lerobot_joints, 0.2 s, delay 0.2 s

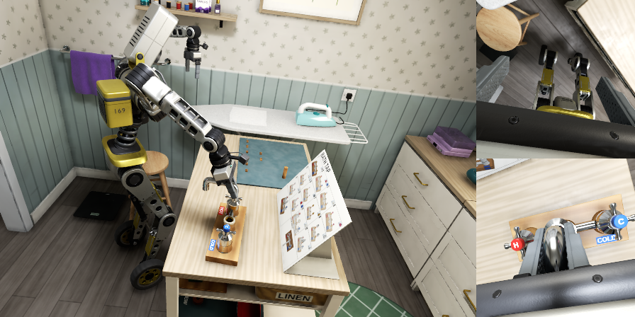R joints 31 142 -79 99 -38 34 -15, 151 -685 198, 32 -28 -91, -66 -75 0, 22. L joints 133 38 -101 101 126 -99 63, 377 142 343, 0 0 -100, 0 -100 0, 110. Torso joints 428. Base. Camera -341 -1342 852, 51 68 -53, 84 -54 11
{"right_j1.pos": 31.4, "right_j2.pos": 142.0, "right_j3.pos": -79.1, "right_j4.pos": 99.1, "right_j5.pos": -37.8, "right_j6.pos": 34.3, "right_j7.pos": -15.4, "right_grip.pos": 20, "left_j1.pos": 132.6, "left_j2.pos": 37.5, "left_j3.pos": -101.3, "left_j4.pos": 101.2, "left_j5.pos": 125.8, "left_j6.pos": -98.6, "left_j7.pos": 63.1, "left_grip.pos": 100, "t1.pos": 428.3, "forward.pos": 0.0, "left.pos": 0.0, "turn_left.pos": 0.0}

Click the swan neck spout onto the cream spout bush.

{"right_j1.pos": 36.2, "right_j2.pos": 143.1, "right_j3.pos": -85.7, "right_j4.pos": 102.2, "right_j5.pos": -39.1, "right_j6.pos": 31.5, "right_j7.pos": -19.7, "right_grip.pos": 8, "left_j1.pos": 132.6, "left_j2.pos": 37.6, "left_j3.pos": -101.3, "left_j4.pos": 101.3, "left_j5.pos": 125.7, "left_j6.pos": -98.6, "left_j7.pos": 63.1, "left_grip.pos": 100, "t1.pos": 428.4, "forward.pos": 0.0, "left.pos": 0.0, "turn_left.pos": 0.0}
